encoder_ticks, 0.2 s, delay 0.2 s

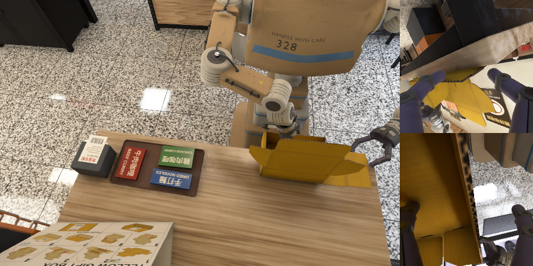R joints 94 7 -96 84 -63 12 2, 380 13 31, -11 37 -92, -97 18 19, 126, tips 0 -75 146, 0 74 147. L joints 54 71 -120 110 45 8 -54, 392 266 5, 73 -64 -23, 68 65 33, 59, tips 0 38 146, 0 -37 147. Torso joints 385. Base. Camera 866 -184 882, -48 -16 -86, -19 98 -8
3117,2123,951,3002,1329,2184,2069,126,0,-75,146,0,74,147,2659,2858,679,3303,2557,2141,1428,59,0,38,146,0,-37,147,385,0,0,2048

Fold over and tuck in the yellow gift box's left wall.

3112,2121,947,2983,1329,2203,2058,126,0,-75,146,0,73,147,2768,2917,724,3374,2401,2116,1482,59,0,38,146,0,-37,147,384,0,0,2048
